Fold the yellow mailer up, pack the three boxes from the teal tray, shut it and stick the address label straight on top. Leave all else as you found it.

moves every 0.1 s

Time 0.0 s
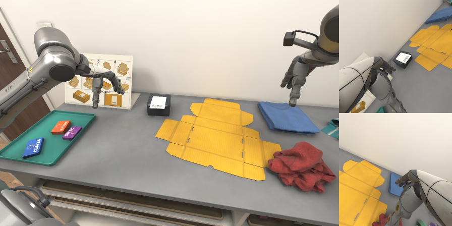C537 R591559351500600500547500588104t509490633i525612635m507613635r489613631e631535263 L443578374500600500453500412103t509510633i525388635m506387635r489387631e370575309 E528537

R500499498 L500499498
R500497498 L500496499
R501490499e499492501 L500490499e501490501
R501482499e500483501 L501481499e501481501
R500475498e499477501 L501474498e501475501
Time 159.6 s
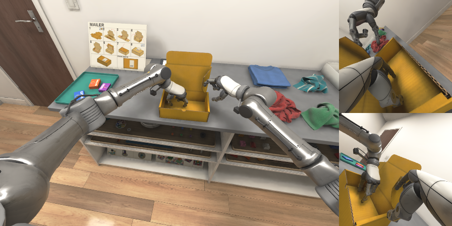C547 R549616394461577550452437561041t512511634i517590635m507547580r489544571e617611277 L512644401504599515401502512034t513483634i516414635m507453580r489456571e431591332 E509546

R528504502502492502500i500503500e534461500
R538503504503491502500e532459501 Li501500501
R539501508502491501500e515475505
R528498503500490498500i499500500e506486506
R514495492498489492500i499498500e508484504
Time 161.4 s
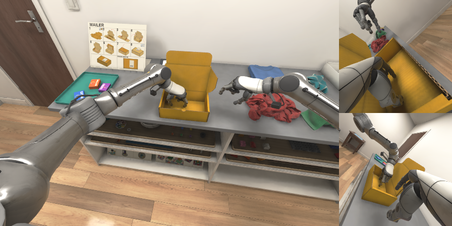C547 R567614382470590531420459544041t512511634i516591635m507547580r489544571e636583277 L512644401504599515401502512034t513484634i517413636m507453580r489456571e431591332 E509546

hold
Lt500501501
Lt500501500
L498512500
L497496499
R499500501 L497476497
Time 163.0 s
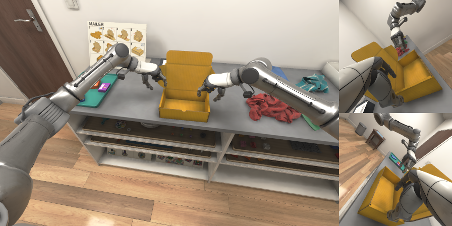C547 R541616384489596524405483526039t512512634i516588635m506547580r489544572e622579293 L484615405531594512406532492035t513485634i517413636m507453580r489456571e405587325 E509546

R456507505500490488500t500502500 L452495512497490486500
R464515505500492490500t501502500 L455496513497490486500i500499500
R478527505500495493500 L463498515499491486500t500501500
R490537505500497496500t500499500i500498500 L474499517501492485500t500502500i500499500
R499542505t500506499i501491499m501500499r500500498 L487503519502494485500
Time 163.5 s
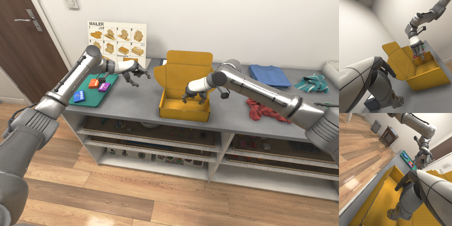C547 R529627387500597522401496516037t513514634i516586635m506547580r489544572e608579305 L466614413551585516418553477037t513486634i517412635m507453580r489456571e398592318 E509546

R502543504t500500499i499500500m501500500r500500499 L498505522503495485500t500502500i500498500
R502538503t500503500i500498500 L507507521504495486500
R501530502t500498500i500505500r500500501 L514507518505496487500t500502500i500498500
R501523500i500503500 L523506509504497490500t500501500
R501518500t500499500 L529505500503499494500e519509503
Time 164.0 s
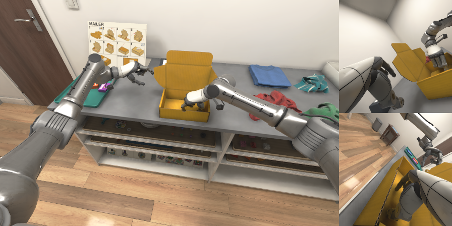C547 R529644390500597523401496516035t513515633i516586635m507547580r489544571e603588305 L473617423569568525437574476041t512489634i516410635m507453580r489456571e410598322 E509546

R502517499 L522504496501499497500e510506501
Le505502502
Rt500500501 L503502502500500500500
hold
Rt500500502 L501500501
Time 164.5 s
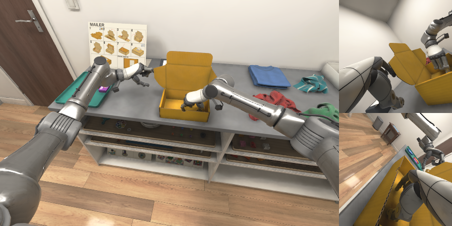C547 R529644391502597524401498516036t513515633i516586635m507547580r489544571e602588306 L477617424570566526438575477041t512489634i516409635m507453580r489456571e412599323 E509546

Rt500501502
hold
Rt500501500i501497500 L501501501
Rt500506500i501491500m500500498r500500498
Rt500512499i501486499m500500496r500500497 L502501501
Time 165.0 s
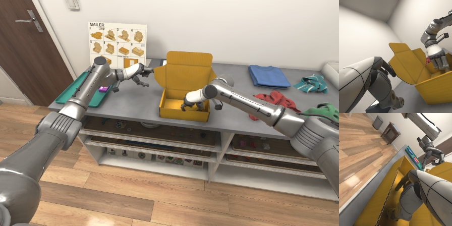C547 R528644391502597524401498516035t513515634i516586635m507547579r489544570e602587306 L477618424570566526438575477041t512489634i516409635m507453580r489456571e413599323 E509546

Rt500514499i501485499r500500497
Rt500512499i501490499m500500497r500500497
Rt500508500i501498500m500500497r500500497
Rt500505500i501503500m500500497r500500497 L499500495500499500500
Rt500503500i500504500m500500497r500500497 L497500484500497501500
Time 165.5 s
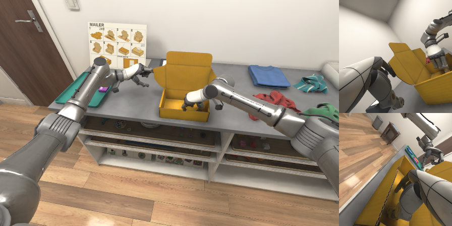C547 R529644391502597524401498516030t513517633i516579635m507547574r489544566e602588306 L476618423570566526438575477041t512489634i516409635m507453580r489456571e411600322 E509546

Rt500502501i500504501m500501499r500501498 L497500473499496502500
Rt500501501i500505501m500501501r500501500 L500501468498494503500
Rt500500501m500500503r500500502 L506501468498492503500e465511470
Ri500506501m500500503r500500503 L513500471498491503500e469504475
Ri500507501m500500503r500500503 L520499475498491504500
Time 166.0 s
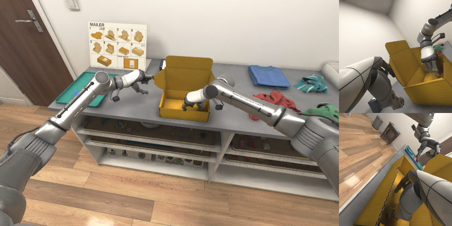C547 R529644391502597524401498516030t513517633i516578635m507547575r489544566e602588306 L477618409562571532437570466041t512489634i516410635m507453580r489456571e394607307 E509546

Rt500500501 L527498481498491504500
Rm500500502r500499502 L532496486499492503500i501499501
L536496492499492503500
Rm500500502 L531497496499493503500i501497501
Rt500500501r500500501 Li501497500
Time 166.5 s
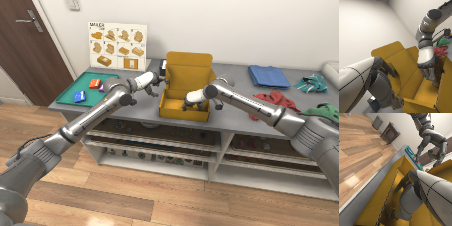C547 R529644391502597524401498516031t513517633i516579635m507547578r489543569e602588306 L492616402552576538439565454041t512489634i516411636m507453580r489456571e397612305 E509546

L498501504500501499500
L478503509501506497500e478476505
L464503514502509497500i500499499e476473506
L463499519502508497500t500497500i500503500e487481507
L471493519500504499500t500490500i500511500m500500497r500500498e495485509
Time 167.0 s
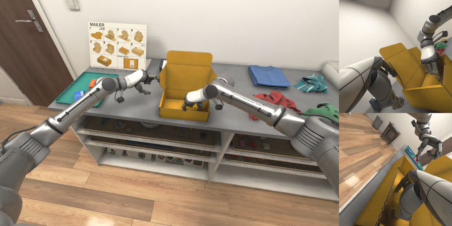C547 R529644391502597524401498516031t513516634i516580635m507547579r489543570e602587306 L479616408559573535438569462039t512487634i517411635m507453580r489456571e391605306 E509546

L483486514496496503500t501479498i501521498r500500497
L492480506494490507500t500502500i499500500m500500501r500500501
L497477501493487508500t499503500i499496500
L499476500493486508500i499492501
L500476502493485507500t500502500i500497500
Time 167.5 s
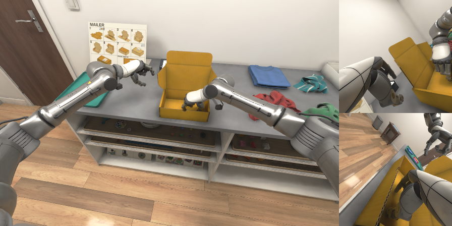C547 R529644391502597524401498516031t513516634i516580635m507547579r489543570e602588306 L474606410543583536440556443031t513482634i516416636m507453580r489456572e386596309 E509546

L500476503493484507500t500499500i501500500
L501477503493484507500i500501500
L503477504493484507500t500497500i500503500
L507477507493484507500t500495500i500505500m500500499r500500499
L510477509493484506500t500501500i500501500m499500500r500501500
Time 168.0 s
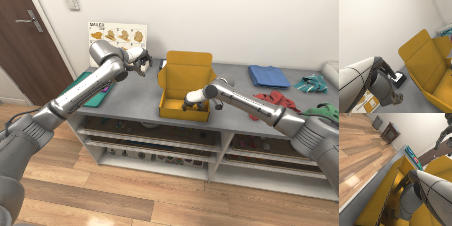C547 R529644391502597524401498516031t513516634i516580635m507547579r489543570e602588306 L475594412523591534453541422026t514479634i516419636m507453580r489456571e394595316 E509546

L515478511493484505500t500499500i500502500m499500500
L518478512493484504500t500494499i500507499m500500499r500500499
L521478514493483504500t500501500i500501500m501500500r500499500
L522478514493483504500t500499500i500502500
L523478515494483503500m500500501r500500501
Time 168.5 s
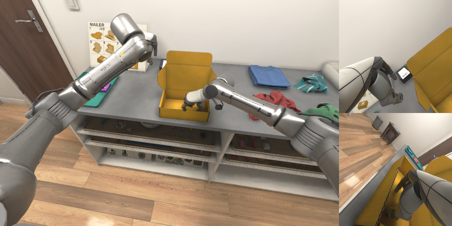C547 R529644391502597524401498516031t513517634i516580635m507547579r489543570e602587306 L482584417510596528475530408025t514479634i517422635m507453580r489456571e412586330 E509546

L521480513495485503500t501490499i501510498m500500499r500500499
L513489508497491502500t500499500i500501500m500500501r500501500
Lt500498500i500502500
Lt500502501i499496501m500500501
hold
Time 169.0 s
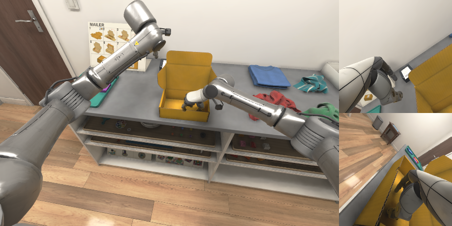C547 R529644391502597524401498516031t513517634i516580635m507547579r489543570e602587306 L487578420504597524487525404020t514475634i517424635m507453580r489457571e422580335 E509546

hold
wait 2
L501502502
L501502502499500500500
hold
hold
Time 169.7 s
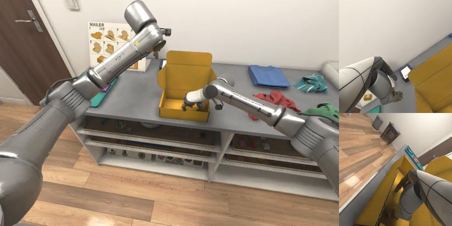C547 R529644391502597524401498516031t513517634i516580635m507547579r489543570e602587306 L487579420504597524487524404020t514475634i516424635m507453580r489457571e422580335 E509546

L513501499t500498500i500501500
L526502498i500502500
L534503497500500501500t500496499i500503499e522496505
L534504497t501491498i501508498m500500498r500499498
L532504497t500498500i499502500m500499500r500499500
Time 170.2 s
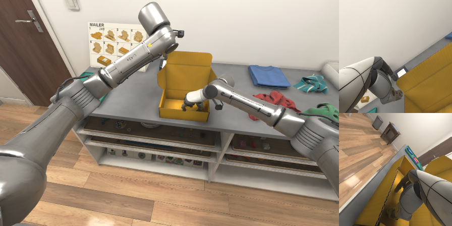C547 R529644391502597524401498516031t513517634i516580635m507547579r489543570e601588306 L499580419503597524487524404013t515470634i517427634m507453580r489457571e430579337 E509546

L530504498t500496500i500504500m500500499r500500499
L519502499t500490498i501510498m500500497r500500497
Lt500501500i500499500m499500501r500500501
L500501501t499505501i499495501
Lt499504502i499495502
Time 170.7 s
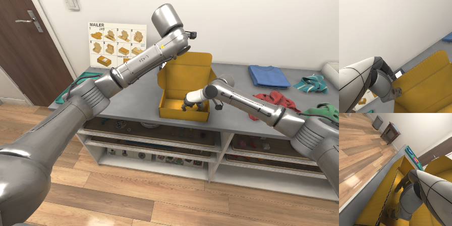C547 R529644391502597524401498516031t513517634i516581635m507547579r489543570e601588306 L507580418503597524487524404009t516468633i517430635m506453580r489456571e437579338 E509546

Lt500498501i499502501
Lt501495500i500504500
Lt501494500i500506500
Lt501495500i501506500
Lt501496500i501505500
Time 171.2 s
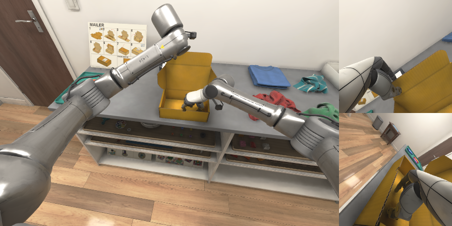C547 R529644391502597524401498516031t513517634i516581635m507547579r489543570e601588306 L507580418503597524487524404002t516463634i517435636m506453580r489456572e437579338 E509546

Lt501496500i501506500
Lt501496500i501506500
Lt500496500i500506500
Lt501496500i501506499
Lt500499499i500503499
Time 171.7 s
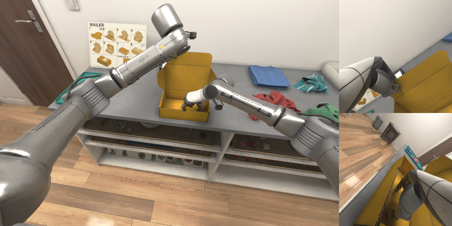C547 R529644391502597524401498516031t513517634i516581635m507547579r489543570e601588306 L507580418503597524487524404000t517458635i518441636m506453580r489456572e437579338 E509546

Lt501492497i502509497m501500498r500500498
Lt502484494i503516494m501500496r500500497
Lt502480492i503520491r500500497
Lt502480492m500500497r500500497
Lt502481492i501520491m500500497r500500497
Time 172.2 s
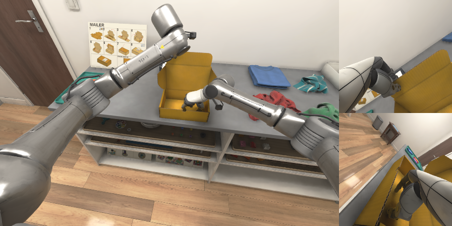C547 R529644391502597524401498516031t513517634i516581635m507547579r489543570e602588306 L507580418503597524487524404000t517457634i523443636m507453576r489456568e437579338 E509546

Lt502481493m500500497r500500497
Lt503481493m500500497r500499497
Lt503481492m500500497r500499497
Lt503480492i504519492m500500497r500499497
hold
L499500501t503480492m500500497r500499497
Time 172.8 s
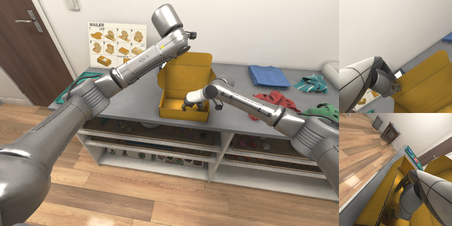C547 R529644391502597524401498516031t513517634i516581635m507547579r489543570e601588306 L507580418503597524487524404000t517457634i518443636m507453571r489455562e437579338 E509546

Lt503480492m500499497
Lt503480492r500499498
L499500501t503480492m500499499
Lt503480492r500499500
Lt503480492
L498501495503500500500t503480492
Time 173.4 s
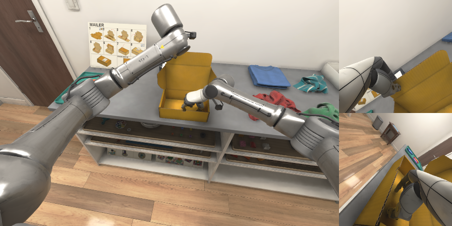C547 R529644391502597524401498516031t513517634i516581635m507547579r489543570e601588306 L507580418503597524487524404000t517457634i518443636m507452568r489453560e437579338 E509546

L496504483507500500500t503480492
L495507477511500499500t503481492
L495510479514500498500t502481492
L496513484516500498500t502481492
L497516489518500498500t502482493i504520491e481529484
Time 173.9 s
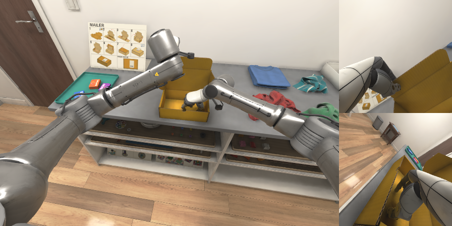C546 R529644391502597524401498516031t513517634i516581635m507547579r489543570e601588307 L506582409506588547488548413000t518455633i518442636m507452568r489453560e429590333 E509546

L497520492518500497500t502482493e482529482
L497523494518500497500t501484494e485531480
L498526496518500498500t501485494e488531479
L499527497518500498500t501486494e490531478
L499527497518500498500t501486494e491529478
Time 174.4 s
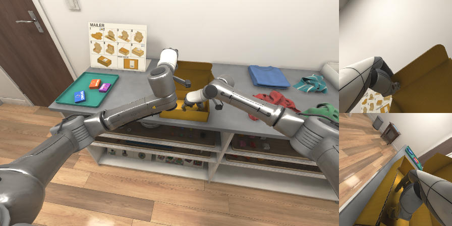C546 R529644392502597524401498516031t513517634i516581635m507547579r489543570e601588307 L505587406510566574491575434000t518451632i517439637m507451568r489453560e422604324 E509546

L499528498518500498500t501486494e493528478
L500531500518500498500t501487495e495526479
L500532503518500498500t501488495
L500532505517501498500t500489495i505528489
L500529506517501498500t500488495
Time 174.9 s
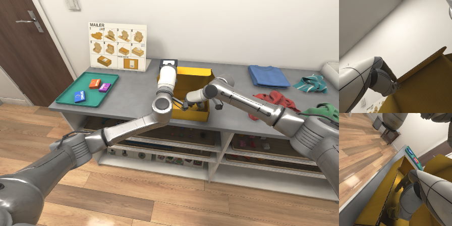C546 R529644392502597524401498516031t513517634i516582635m507547579r489543570e601588307 L505595405512536593495593465000t518451632i517435638m507451568r489453560e419615315 E509546

L501524505513501498500t501486494
Lt501487495
L501508504496500501500t501488495
L500498502487500502500t501488495
L500491502481500502500t501488494
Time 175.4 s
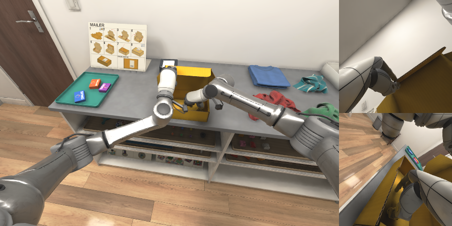C546 R529644392502597524401498516032t513517634i516582635m507547579r489543570e601588307 L505595405512534593496594466000t519450632i517433638m507451568r489453560e420617313 E509546

L500487503480500503500t501488494e502491509
L501484505480500503500t501487494i504529489e504484515
L501483506480500503500t501485494
L502486505484500502500t501492497i501513496
Lt500499500i499498500
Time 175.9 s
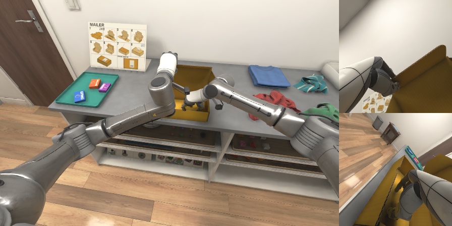C547 R529644391502597524401498516032t513517634i516582635m507547579r489543570e601587306 L505588406510561579492579440000t518452632i519438637m507451568r489453560e422610319 E509546

Lt500501500i499497500
Li499498500
Lt500501500i499499500
Lt500502500i499499500
Lt499505500i499495499m500500501
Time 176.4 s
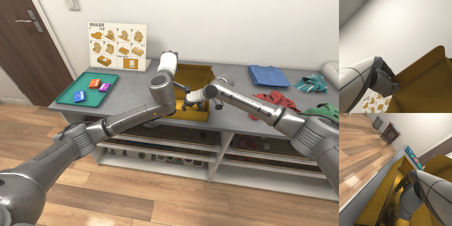C547 R529644391502597524401498516032t513517634i516582635m507547579r489543570e601587306 L505588406510561578492579439000t518454632i517433637m507451568r489453560e422609320 E509546

Lt498511501i499493498m500500502r500502505
Lt498514501i499492497m500501507
Lt498511501i499498499m500501505r500501506
Lt499506501i500501500m500501507r500501506
Li500503501m499500506r500501505
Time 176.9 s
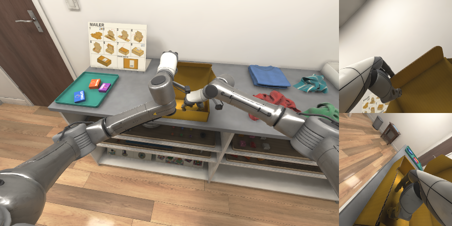C547 R529644391502597524401498516032t513517634i516582635m507547579r489543570e601587306 L505588406510561578492579439012t515469634i516427636m507453576r489456569e422609320 E509546

Li500503500r500501504
Li500503500
Li500504499m500500502
Lm500500501
hold
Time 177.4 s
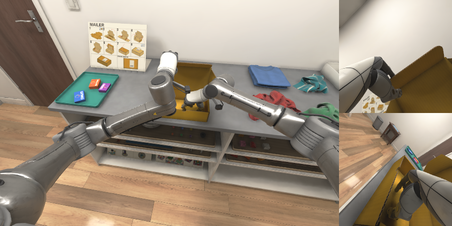C547 R529644391502597524401498516032t513517634i516582635m507547579r489543570e601587306 L505588406510561578492579439011t515469634i516429635m507453580r489456571e422609320 E509546

Li500503500
hold
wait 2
Li500502499
L501501501
hold
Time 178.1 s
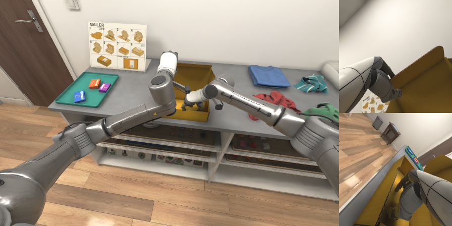C547 R529644391502597524401498516032t513517634i516582635m507547579r489543570e601587306 L505588406510561578492579439011t515469634i516431635m507453580r489456571e422609320 E509546

hold
hold
L499496493t500503500i500498500
R501513498 L498490486t500502500
R501494497 L497487483499501500500t499504500i499495500
R501471496e510486501 L496488484499501501500t500501500i500497500
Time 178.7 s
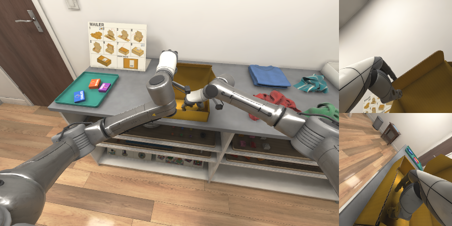C547 R529644391502597523401498516032t513517634i516582635m507547579r489543570e602587306 L505585402510561578492579439014t515471634i517429635m507453580r489456571e421610319 E509546

R500450496e514476502 L491491484498502502500t500504500i500495500e487494500
R503443493500502502500t500499500i500501500m499500502r500500502 L486493483497504503500t500501500i500499500
R512451490500505503500t500498500i500503500 L481499486494506504500t499504500i499496500
R523461489499508505500t500499500i500501500m500500501 L477504490493508504500t500502500i500498500
R536472487499512507500t499496500i500504500 L476507491492509505500t499505500i500495500
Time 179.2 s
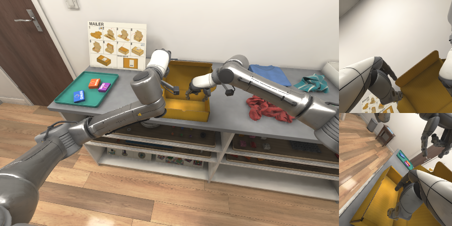C547 R534619386498597523403493522036t513515634i516587636m506547580r489543571e613576302 L497584394514568572482573434021t514475634i516423635m507453580r489456571e410606316 E509546

R545479484498516508500t500498500i500502500 L475508491492509506500t500501500i500499500
R550483482498517508500t499495500i500504500 L475507490492508506500t499504500i499496500e462479492
R550484480498517508500t500498500i500502500 L475506490492508505500t500502500i500499500
R549486478499516508500t499496500i500504500 L475506491491509505500t499505500i500495500
R547488474499514507500 L475507491491509505500t500501500i500499500
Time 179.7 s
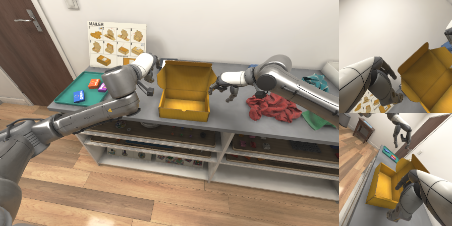C547 R558610377491597523415481549043t512510634i516591636m507547580r489543572e633575283 L484588389517579559464560429028t514480634i516419635m506453580r489456571e389596311 E509546

R546490471499511506500e532489456 L475507491492509505500t500504500i500496500
R544492468499510505500 L475507491492509505500t500501500i500499500
R542493464499508504500 L475507490491509506500t499505500i500496500
R540494461499506503500 L475507490491509506500t500501500i500499500
R540495460500505503500 L475507491492509505500t500504500i500496500
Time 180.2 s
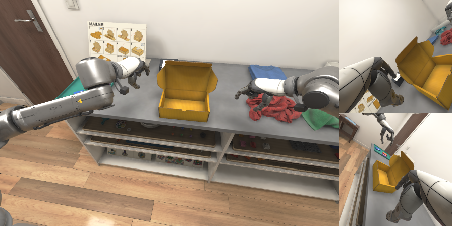C547 R580605360487596524427474563046t512509634i516593636m507547580r489543572e649568257 L471593384516588544447545428034t513484634i516414635m506453580r489456571e373580304 E509546

R540496459500505503500 L475507491492509505500t500501500i500499500
R540495459500505503500 L475507491491509505500t499504500i500496500
R537495462499505503500 L476506492492508505500t499506500i500494500
R523497476499503502500 L484504495495505503500i500494500
hold
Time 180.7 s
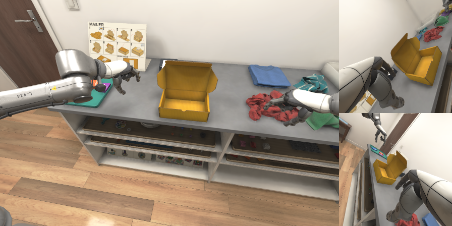C547 R598603342484595526434470569046t512508634i516593636m507547580r489543572e655552232 L460596380514594530434532432043t512490634i516408635m506453580r489456571e363565297 E509546

R501501500
hold
hold
hold
R500498497 L499498497
